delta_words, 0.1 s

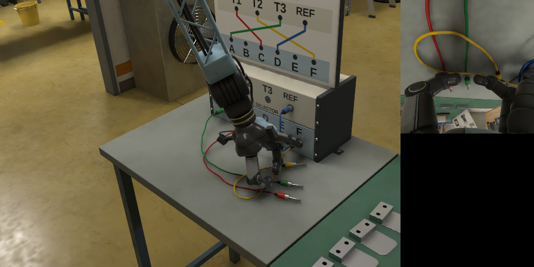R 117 717 926, 36 93 -10, 50 -10 86, 24, tips 0 -25 158, 30 124 158, 0 23 160, -30 125 156. Camera 735, -5 52 85, 99 10 0

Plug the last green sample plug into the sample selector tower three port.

R right 3 down 3 near 2 tipaway 0 open 1t500499500i500501499m500501500r500499501
